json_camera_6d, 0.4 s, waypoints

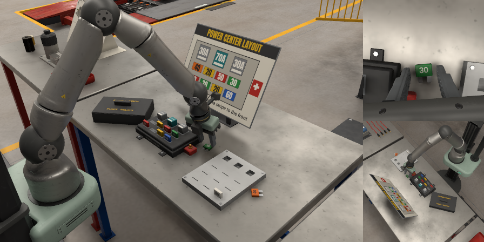R 91 70 1237, 22 69 69, 79 29 -54, 41. Base. Camera 767, -5 -84 -54
{"arm": {"position": [0.091, 0.070, 1.237], "rotation": [0.580, -0.657, 0.481, 0.785, 0.294, -0.544], "gripper": 0.041}, "base": [0.000, 0.000, 0.000]}

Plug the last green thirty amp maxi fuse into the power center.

{"arm": {"position": [0.093, 0.085, 1.249], "rotation": [0.578, -0.660, 0.480, 0.788, 0.296, -0.541], "gripper": 0.041}, "base": [0.000, 0.000, 0.000]}
